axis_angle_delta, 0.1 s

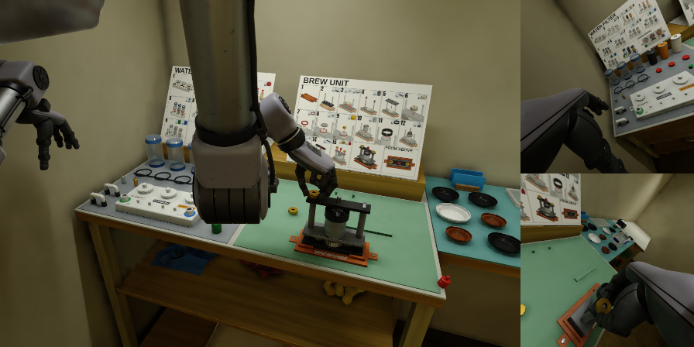R 419 -389 156, 0 0 -100, -5 -100 0, 20, tips 15 29 124, 22 66 125, 5 64 125, -12 43 56, -28 40 51. L 436 224 236, 0 0 -100, -100 0 0, 96, tips 15 12 123, 26 -105 124, 5 -106 125, -16 -106 122, -40 -102 103. Base. Camera -274 -277 569, 88 2 -47, 3 -100 1

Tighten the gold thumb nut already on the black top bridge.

right rotation: 0.00 0.00 1.00 1.5; gripper: 1.9; thumb: -0.1 0.0 0.0; index: 0.0 0.0 -0.1; middle: 0.0 0.0 -0.1; ring: 0.0 0.0 0.0; little: 0.0 0.0 0.0
left position: 0.0 0.0 0.0
base: 0.0 0.0 0.0
